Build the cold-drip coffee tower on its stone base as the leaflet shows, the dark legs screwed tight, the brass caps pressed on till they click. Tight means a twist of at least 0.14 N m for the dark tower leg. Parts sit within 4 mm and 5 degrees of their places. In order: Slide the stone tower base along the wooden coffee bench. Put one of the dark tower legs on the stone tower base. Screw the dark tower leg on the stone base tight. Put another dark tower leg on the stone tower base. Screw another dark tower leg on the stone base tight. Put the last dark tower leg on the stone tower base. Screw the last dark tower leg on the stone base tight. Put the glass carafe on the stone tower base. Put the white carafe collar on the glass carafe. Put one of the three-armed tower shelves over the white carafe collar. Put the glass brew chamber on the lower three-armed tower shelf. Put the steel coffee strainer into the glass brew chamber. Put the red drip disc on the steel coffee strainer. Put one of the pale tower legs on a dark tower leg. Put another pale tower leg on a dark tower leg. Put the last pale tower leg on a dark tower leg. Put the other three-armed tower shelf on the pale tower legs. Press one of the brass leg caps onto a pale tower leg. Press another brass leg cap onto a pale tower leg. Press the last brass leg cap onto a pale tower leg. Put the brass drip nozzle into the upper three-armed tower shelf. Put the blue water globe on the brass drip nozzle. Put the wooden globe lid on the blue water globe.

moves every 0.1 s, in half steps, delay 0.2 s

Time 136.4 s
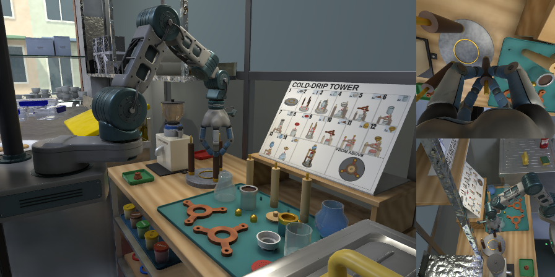C513 R505569514500600500481500402018t500481657i520500657m500519657r483500657e462463473

R502496502502464500500t500497500i503500500m500503500r497500500
R502496502502422500500t500495500i505500500m500505500r495500500
R500496502500396500500t500488500i512500500m500512500r487500500
R500498500500384500500t500490500i508500500m500513500r487500500e505508487
R500500500500382500500m500507500r491500500
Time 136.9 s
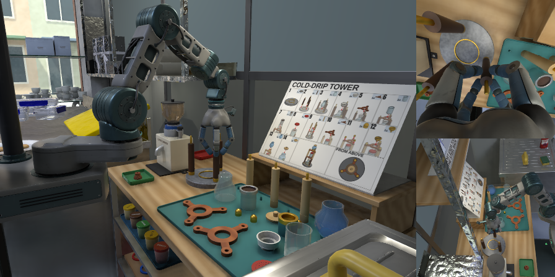C513 R505568515500600500520500402031t500475657i526500657m500525657r477500657e463464472

R500500498500382500500r497500500
R500500502500380500500
R500500500500380500500m500499500
R500500498500380500500
R500500500500380500500
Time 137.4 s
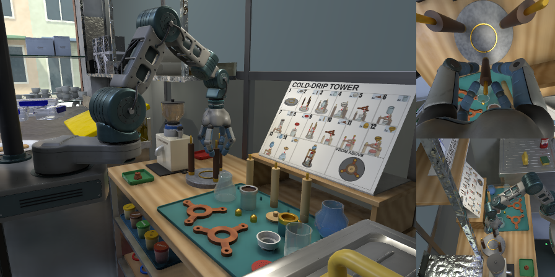C513 R505568515500600500596500474045t500469657i531500657m500532657r468500657e463465470

R500500500500380500500
R500500500500382500500
R500500500500382500500e503510492
R500500500500380500500
R500500498500380500500
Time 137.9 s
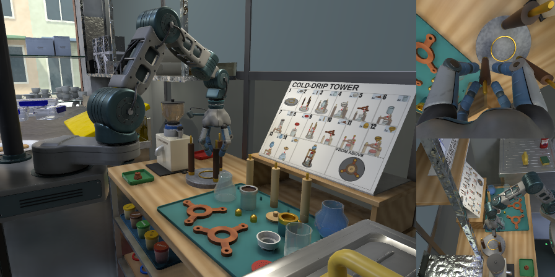C513 R505568515500600500567500574044t500469657i531500657m500532657r468500657e464466468

R500500502500380500500t500504500i495500500m500496500r505500500
R500500502500382500500
R500500500500382500500t500504500m500496500
R500500498500380500500t500501500i499500500m500499500r501500500
R500500500500380498500t500505498i492500497m500492497r508500497
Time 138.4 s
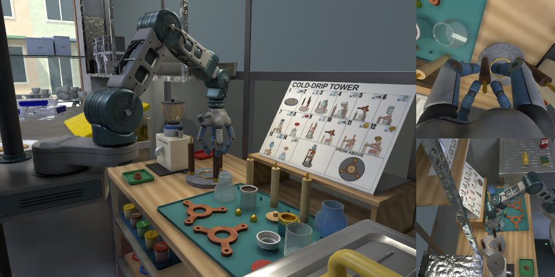C513 R505568514499600500453499588037t500472657i527500657m500528657r473500657e464468467

R500500500500380498500t500502500i499500500m500497500r502500500
R500500500500382500500t500504498i492500497m500493497r507500497e499508494
R500500500500392500500t500501501i499500501m500499501r501500501
R500500500500406500500t500505501i496500501m500496501r504500501
R500500500500442500500t500505498i491500496m500491496r509500496
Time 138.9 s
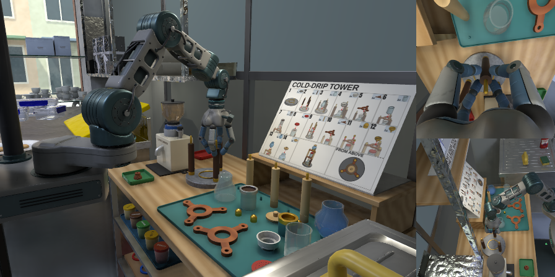C513 R506568514500600500401500511027t500476656i522500656m500522655r478500656e464469466

Rt500512493i479500488m500480489r520500489
Rt500515490i473500483m500475484r525500484
Rt500508496i482500490m500485492r516500491
Rt500507497i484500491m500487493r514500492
hold
R500496502
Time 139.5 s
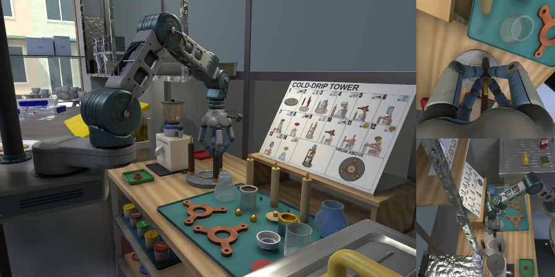C513 R505569514499600500401499486020t500480655i520500656m500519655r482500655e464469466

R500494502
Rt500508496i482500490m500485492r515500491
Rt500510495i479500488m500482490r518500489
Rt500512494i476500486m500480488r521500487
Rt500513493i475500485m500478487r522500486
R500496500500520498500
R500498500500554498500
R500500500500584500500t500512494
R500500500500602500500
R500498500500610500500
